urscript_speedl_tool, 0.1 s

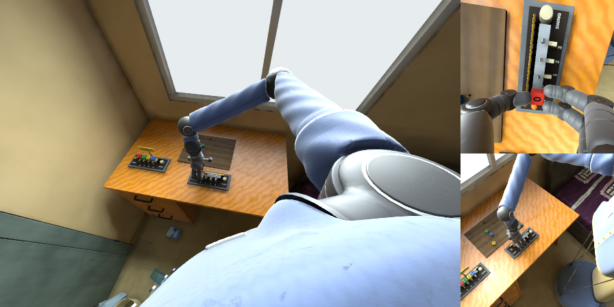R -182 830 480, 0 100 -1, -12 -1 -99, 19, tips 0 -21 158, 15 20 160, -15 20 160. Base. Head -30 53. Camera 1665, 0 80 60, 100 0 0

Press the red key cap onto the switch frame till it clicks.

speedl(in_tool([0.003, -0.001, 0.018, 0.00, 0.00, 0.00]), a=5)
rq_move(248)
set_thumb([0.000, 0.000, 0.000])
set_index([0.000, 0.000, 0.000])
set_middle([0.000, 0.000, 0.000])
set_base([0.000, 0.000, 0.00])
set_head([0.00, 0.00])
